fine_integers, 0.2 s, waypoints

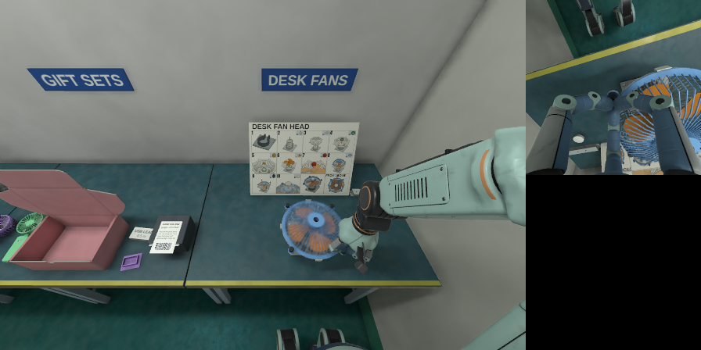R 275 -33 137, 0 0 -100, 72 70 0, 2, tips 0 -9 132, 8 5 133, -8 5 133. Base. Camera 53 210 708, 67 0 -74, 0 -100 0
27470,-3348,13719,-12241,-28908,59,195,0,-894,13203,794,451,13254,-756,461,13252,0,0,0

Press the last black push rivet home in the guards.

27469,-3348,13720,-12241,-28908,59,0,0,-715,13238,446,250,13250,-598,322,13199,0,-4,0
